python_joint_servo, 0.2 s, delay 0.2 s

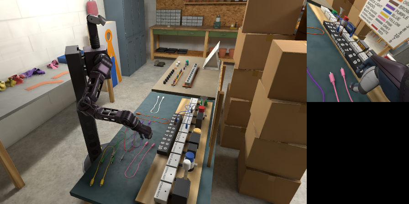R joints -45 40 58 92 78 -59 -26, 215 -566 101, 5 9 -100, 96 -29 2, 18, tips 12 18 104, 13 61 105, 5 36 62, -8 34 55, -18 33 50. Torso joints 743. Base. Camera -35 -1387 838, 30 81 -50, 94 -35 -2
arm.servo_j([-0.779, 0.692, 1.012, 1.597, 1.356, -1.026, -0.459])
arm.gripper.move(0.018)
arm.move_thumb(0.012, 0.018, 0.104)
arm.move_index(0.013, 0.061, 0.105)
arm.move_middle(0.005, 0.036, 0.062)
arm.move_ring(-0.008, 0.034, 0.055)
arm.move_little(-0.018, 0.033, 0.050)
torso.move(0.743)
base.move(0.000, 0.000, 0.000)

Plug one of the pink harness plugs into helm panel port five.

arm.servo_j([-0.726, 0.634, 1.029, 1.525, 1.432, -1.039, -0.307])
arm.move_index(0.012, 0.060, 0.105)
arm.move_middle(0.005, 0.036, 0.061)
